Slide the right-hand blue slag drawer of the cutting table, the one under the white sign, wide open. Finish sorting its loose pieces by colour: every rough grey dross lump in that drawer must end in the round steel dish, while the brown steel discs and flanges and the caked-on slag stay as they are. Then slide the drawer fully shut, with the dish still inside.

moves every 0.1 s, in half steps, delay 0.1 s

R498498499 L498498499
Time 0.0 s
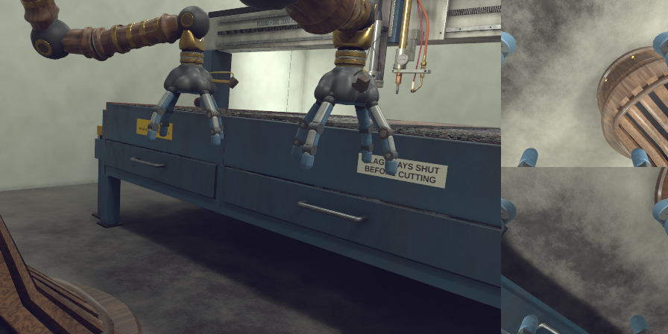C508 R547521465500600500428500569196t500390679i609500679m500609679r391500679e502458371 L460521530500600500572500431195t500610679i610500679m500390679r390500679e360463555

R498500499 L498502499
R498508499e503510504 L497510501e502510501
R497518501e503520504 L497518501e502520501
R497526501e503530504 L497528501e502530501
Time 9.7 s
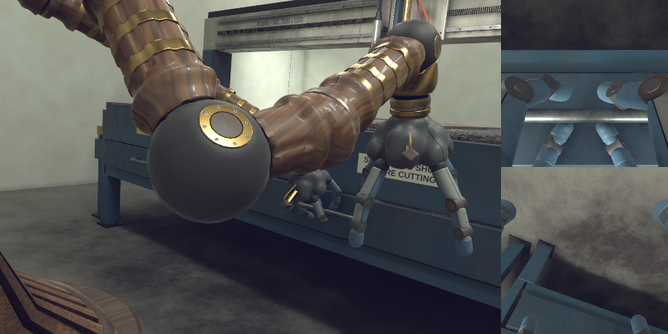C508 R570541428517597518455492589196t500390679i609500679m500609679r391500679e491510346 L561577577545577546412546510047t500533679i533500679m500467679r467500679e437474550

Lt500496500i495500500m500505500r505500500
Lt500496500i495500500m500505500r505500500
Lt500496500i495500500m500505500r505500500
Lt500496500i495500500m500506500r505500500
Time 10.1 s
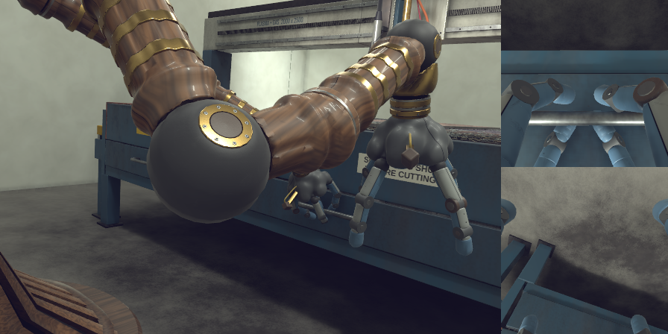C508 R570541428517597518455491589196t500390679i609500679m500609679r391500679e491510346 L561577577545577546412546510036t500529679i528500679m500473679r472500679e437474550

Ri505500498r495500498 Lt500496500i494500500m500506500r505500500
Ri515500494r485500494 Lt500495500i494500500m500506500r506500500
Ri526500487r474500487 Li494500500m500506500r506500500
Ri530500482r470500482 Lt500495500i494500499m500506499r506500499
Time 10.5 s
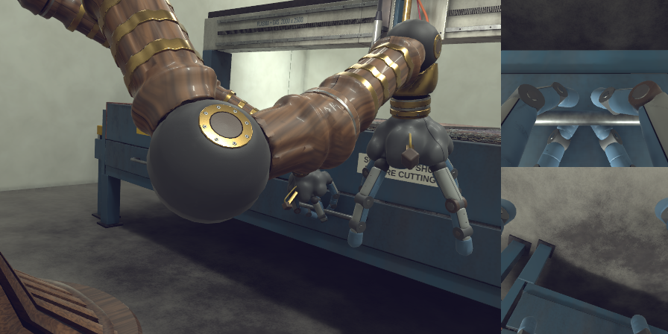C508 R570541428517597518455491589196t500390679i619500676m500609679r381500676e491510346 L561577577545577546412546510024t500523679i521500679m500479679r478500679e437474550

Ri523500484r478500484 Lt500495500i494500499m500506499r506500499
Ri512500490 Lt500495500i494500500m500506500r506500500
Rr496500496 Lt500495500i495500500m500501500
Ri502500498r495500496 L498498499t500495500i495500500r503500500
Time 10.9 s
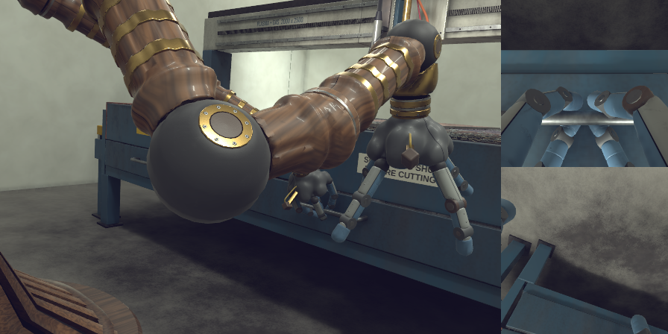C508 R570541428517597518455491589196t500390679i644500659m500609679r359500662e491510346 L561577577545576546412546510013t500517679i515500679m500484680r484500679e437474550

Ri504500496r495500496 Lt500499500i498500499m500503499r502500499
Rt500502500i504500497m500499500 Lt500490494i484500490m500519490r517500490
Rt500507500m500493500 L485496487t500480485i469500477m501534476r533500476
Rt500512500m500488500r499500499 L469496469t500472478i459499465m501543464r542501464
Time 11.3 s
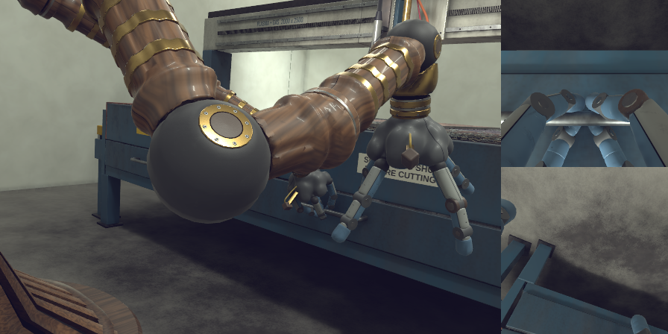C508 R570541428517597518455491589196t500392679i644500659m500609679r355500659e491510346 L561577577545576546412546510007t500514678i511501678m499487679r487499679e436474551

Rt500511500m500489500 L453494448497500501500t500475481e480492535
Rt500509500m500489500 L436492427495500504500i463501468e474486543
Rt500506500m500489500 L419490411494500506500e467490546
Rt500505500m500489500 L413490402493500505500e463492546
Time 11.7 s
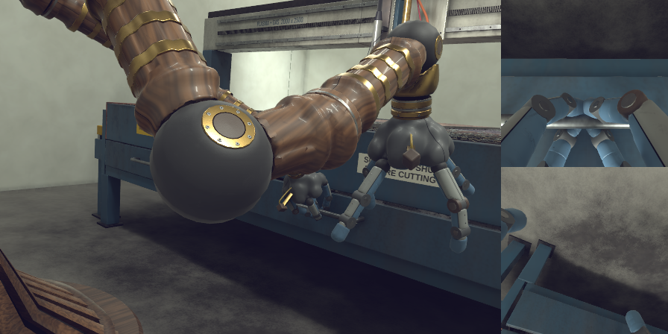C508 R570541428517597518455492589169t500405679i646500658m500594679r356500659e491510346 L554578570544578545411545509003t500509675i508498676m497486679r487496678e432472559

Rt500505500m500489500 L411490401492500507500r541504466e468498537
Rt500507500m500489500 L413490402492500507500e472498530
Rt500507500m500489500 L415492406492502507500e477498524
Rt500508500m500489500 L419492408492502509500e481502517
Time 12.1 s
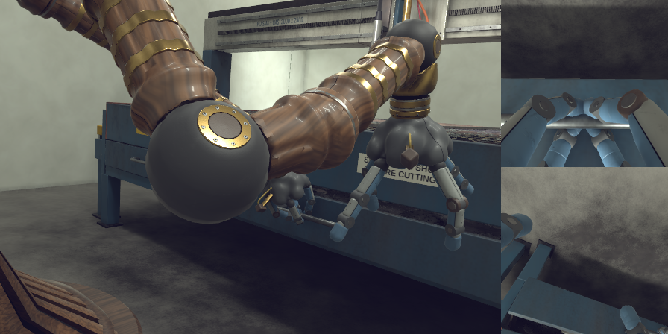C508 R570541428517597518455491589148t500413679i646500658m500581679r356500659e490510346 L537578553541581542409542507003t500509675i508498676m498487678r488497678e425472565

Rt500508500m500489500 L417490407492500509500e483506513
Rt500508500m500489500 L415492406491500508500e484506512
Rt500508500m500488500 L413492402491502508500e485506510
Rt500508500m500488500 L411490401492502507500e487510507
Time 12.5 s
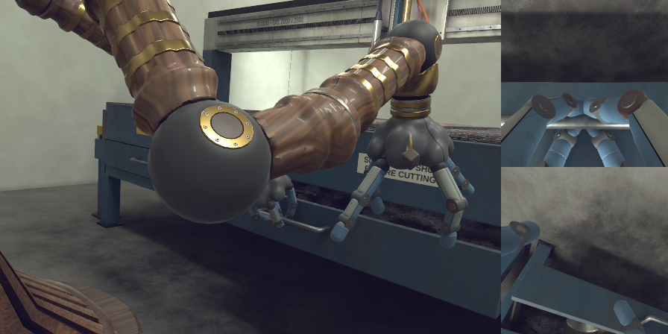C508 R570541428517597518455491589126t500423679i646500658m500568679r356500659e491510346 L522578537536585538407537505003t500509675i508498676m498487678r488497678e421473568

Rt500508500m500488500 L411490401492500507500e490514501
Rt500511500m500487500 L413490402491500508500e492514498
Rt500512500m500487500 L413490402491502508500e494516494
Rt500512500m500487495 L413490402491502508500m502541465e497518494
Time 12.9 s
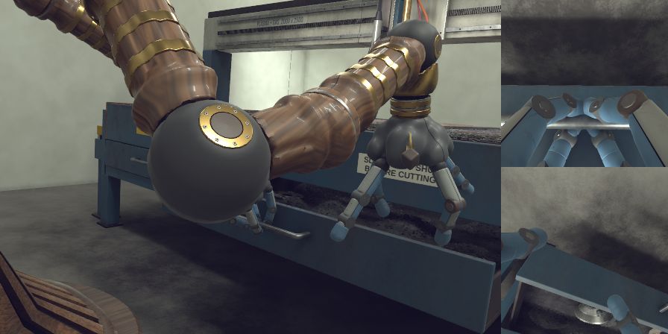C508 R570541428517597518455491589099t500434679i646500658m500553679r356500659e491510346 L506578521532589533406533503002t500509675i508498676m498488678r488497678e419476569

Rt500513500m500487489 L413490402491500508500e499522490
Rt500513499m500489487 L413490402491500508500e499524486
Rt500513496m500488488 L413490402492502507500m502541466e501524482
Rt500513491m500490493 L413490402492502507500e505526480
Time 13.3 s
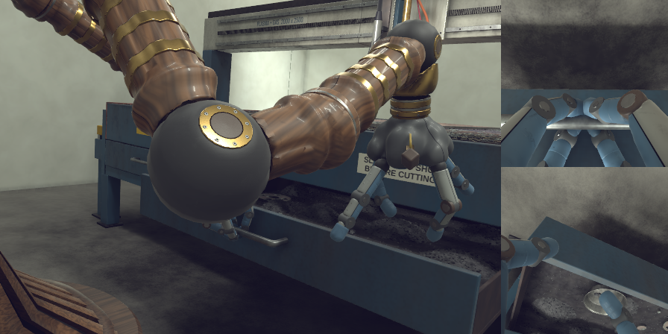C508 R570541428517597518455491589067t500450679i646500658m500537668r356500659e491510346 L491578505528592529404529501002t500509675i507498676m498488678r488497678e418480567

Rt500510490m500496497 L413490405492502507500e506528478
Rt500510488m500497499 L415490406493502508500e506530473
Rt500511493m500498499 L419490408494502506500t500479484e508532470
Rt500509498i496500503m500489494r501500500 L419490408493502505500e509532468
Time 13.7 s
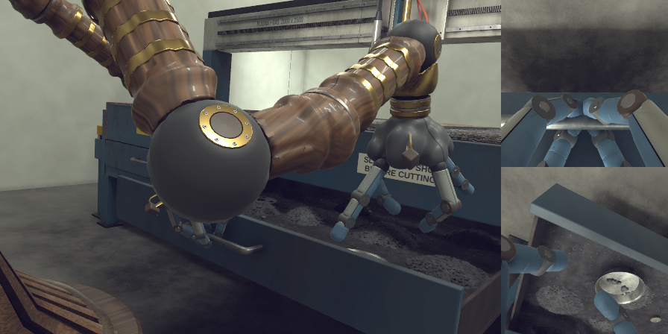C508 R570541428517597518455492589046t500465666i646500658m500530663r356500659e491510346 L476578489524594525403525501001t500509674i507497676m498488678r488497678e418486563

Rt500497503i500500499m500499500r498500498 L418490410e509534464
Rt500498498i501500499 L419490411495500504500e509536459
Rt500499497 L430490421495500504500e510532462
Rt500503497 L442490435495502504500
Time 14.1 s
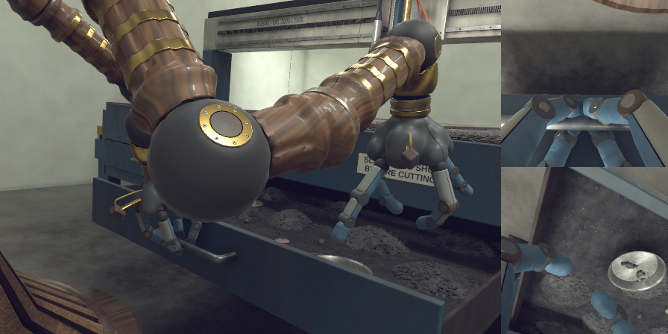C508 R570541428517597518455492589040t500467665i645500658m500527662r357500661e491510346 L462579475522595523403523500001t500509674i507497676m498488678r488498677e419492556

Rt500503499 L463490456
Rm500499500 L480490475t500507503i503502502m502500500r499502500
Rt500502500m500500501r496500496 Lt500495497i487502492m502516490r516501490
Rm500500501 Lt500484489i472502478m502532477r532501477
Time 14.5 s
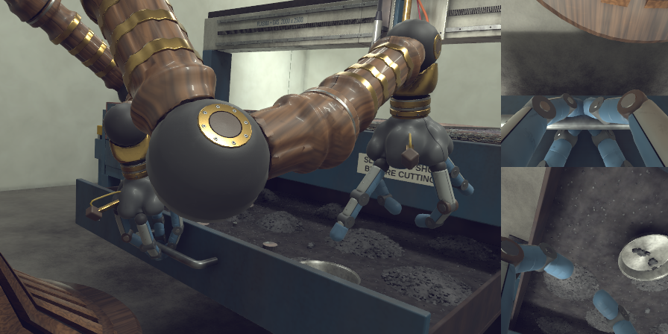C508 R570541428517597518455491589038t500471663i646500657m500528663r357500660e491510346 L456578469521595522402521500005t500512676i508499677m497487678r487499678e420495554

Rm500501500 Lt500475482i462501467m503542465r542502465
hold
hold
Lr540501467
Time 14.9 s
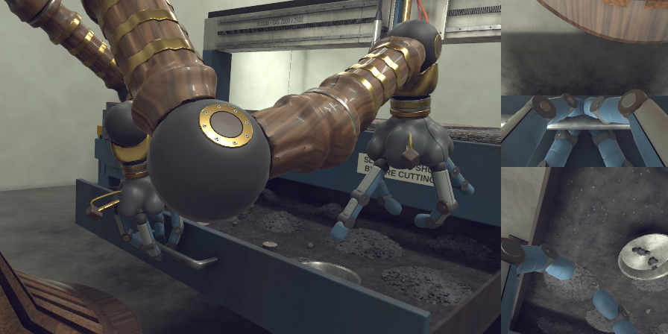C508 R570541428517597518455491589038t500472663i646500657m500529663r356500660e491510346 L457579469521595522402521500001t500510675i507498676m498489677r489499677e420495554

hold
hold
R496498516498496499500 L492490491
R490500538497488501500
R485504563496480500500
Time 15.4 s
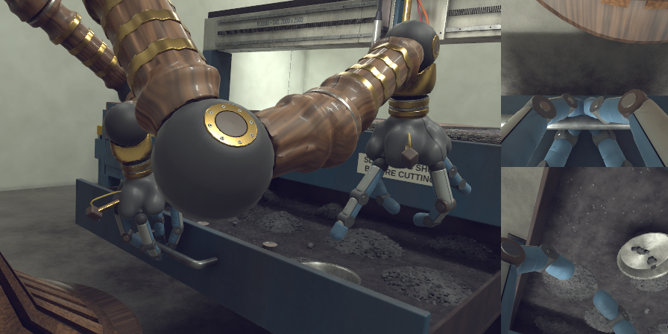C508 R569541432516597517452492587038t500472663i646500657m500529663r356500660e493510347 L457579469521595521402521500001t500510675i507498676m498489677r489499677e420495554

R482506584494472499500
R480508597493468501500
R480508601495466502500
R479510603496466500500
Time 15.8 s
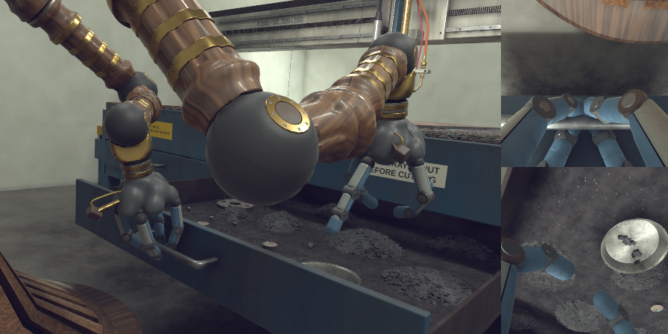C508 R566544452511598515433496574038t500472663i646500657m500529663r356500660e506507357 L457579469521595522402521500001t500510675i507498676m498489677r489499677e420495554

R479510603494468499500
R478512600494468499500
R478514600495466502500
R478516600495466502500
